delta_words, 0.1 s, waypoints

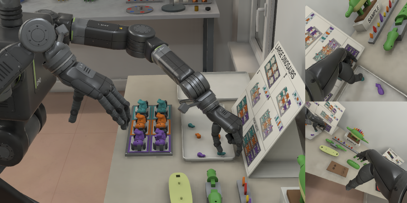R -137 494 890, 0 100 0, 99 0 -12, 96, tips 15 -12 123, 21 106 124, 4 106 125, -13 107 122, -28 104 102. L 201 793 1201, 11 99 -8, -81 14 58, 29, tips 14 -16 124, 15 -76 126, 6 -44 74, -10 -40 66, -22 -39 60. Base. Camera 827, -2 46 89, 100 4 0

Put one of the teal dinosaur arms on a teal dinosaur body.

R left 1 tipaway 0 L left 17 up 8 away 19 tipaway 4 tipleft 5 close 1t500501500m500500500r500499500l500500500 B500500500
